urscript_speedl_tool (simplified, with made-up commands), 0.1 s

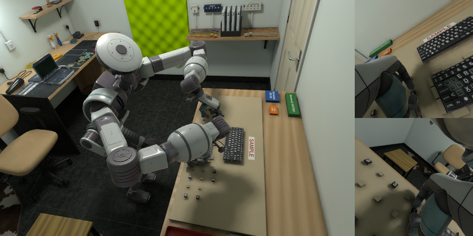R -9 952 736, 0 100 -1, -100 0 3, 5, tips 24 40 133, 27 76 135, 9 54 93. L 96 923 1046, -3 100 0, -99 -3 15, 5, tips 24 -40 133, 26 -76 135, 9 -54 93. Camera 964, -7 65 76, 99 11 0

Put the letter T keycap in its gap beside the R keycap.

right: speedl(in_tool([0.000, -0.001, 0.000, 0.00, 0.00, 0.00]), a=5)
right: rq_move(255)
right: set_thumb([0.000, 0.030, 0.000])
right: set_index([0.000, -0.025, 0.005])
right: set_middle([0.000, 0.000, 0.000])
left: speedl(in_tool([0.000, -0.001, 0.000, 0.00, 0.00, 0.00]), a=5)
left: rq_move(244)
left: set_thumb([0.000, 0.000, 0.000])
left: set_index([0.000, 0.000, 0.000])
left: set_middle([0.000, 0.000, 0.000])
